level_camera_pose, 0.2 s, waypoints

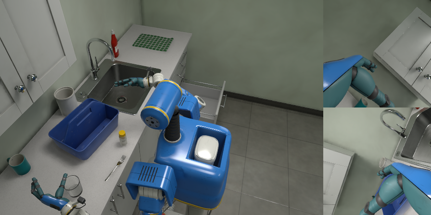R -242 939 1128, -80 -17 -58, -59 44 68, 96, tips 15 -12 123, 21 106 124, 4 106 125. L -462 930 520, -31 -11 95, 91 24 32, 96, tips 15 12 123, 21 -106 124, 4 -101 125. Base. Camera 2330, 0 71 71, 100 1 0
R439735532420483442441544568096t500500500i500500500m500500500 L385733380469489595591524532096t500500500i500500500m500500500 B500500500

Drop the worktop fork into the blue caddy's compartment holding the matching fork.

R440735532 L385733380469489595591524532072i495500500m502558450
